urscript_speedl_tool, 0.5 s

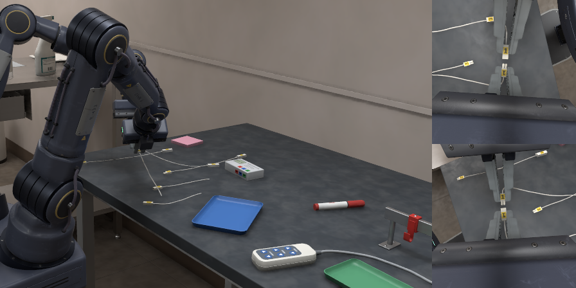R -185 474 1487, -22 70 68, 95 -1 31, 9. L -200 477 1534, 10 94 -32, -95 -1 -31, 9. Camera 568, 1 29 96, 100 -4 0

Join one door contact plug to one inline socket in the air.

speedl(in_tool([0.000, 0.000, 0.000, 0.00, 0.00, 0.00]), a=5) # right
rq_move(255) # right
speedl(in_tool([0.010, -0.001, 0.000, 0.00, 0.00, 0.00]), a=5) # left
rq_move(255) # left
